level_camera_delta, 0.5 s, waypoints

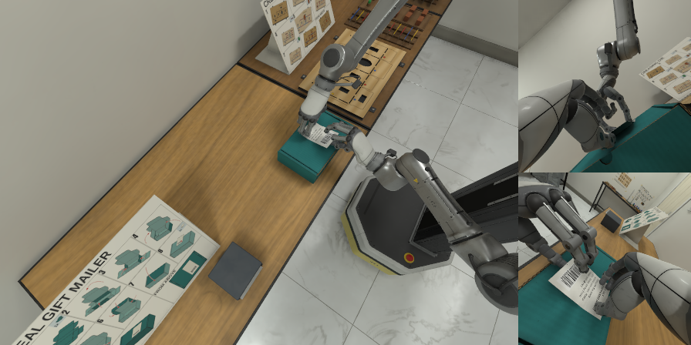R 154 726 499, 0 100 1, -61 1 -79, 34, tips 15 26 134, 26 78 135, 6 76 135, -11 44 71. L 216 703 447, -70 49 52, 36 87 -34, 40, tips 13 -19 134, 26 -76 136, 7 -75 136, -11 -44 71. Base. Camera 1548, -4 91 41, 100 4 0

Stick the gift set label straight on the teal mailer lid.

R501508501500500500503t500499500i500500501m500501501r500500500 L520502483500500500495t500494500i500500500m500500500r500500500
